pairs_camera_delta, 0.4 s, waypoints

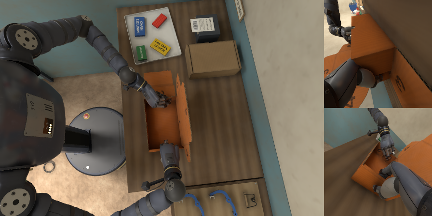R 13 183 836, -1 2 100, -14 -99 2, 3, tips 15 35 123, 22 53 125, 5 53 124, -10 43 56, -22 42 51. L 27 -39 896, 86 -1 51, -14 -96 23, 0, tips 15 -40 124, 24 -52 126, 5 -51 125, -10 -43 56, -22 -41 51. Base. Camera 902, 0 -23 -97

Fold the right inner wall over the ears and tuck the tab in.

R: position x=+0 y=+6 z=+31 rotation rx=-0.6 ry=-1.1 rz=+0.2 grip=-3 thumb thumb_x=+5 thumb_y=+34 thumb_z=-16 index index_x=-2 index_y=-18 index_z=-9 middle middle_x=+0 middle_y=-17 middle_z=-9 ring ring_x=+0 ring_y=+0 ring_z=+0 little little_x=+1 little_y=-1 little_z=+1 | L: position x=+2 y=+0 z=+7 rotation rx=+0.3 ry=+1.3 rz=-0.5 thumb thumb_x=+7 thumb_y=-37 thumb_z=-21 index index_x=-7 index_y=+21 index_z=-11 middle middle_x=+0 middle_y=+14 middle_z=-8 ring ring_x=+1 ring_y=-1 ring_z=+1 little little_x=+0 little_y=+0 little_z=+0 | base forward=+0 left=+0 turn_left=+0.0
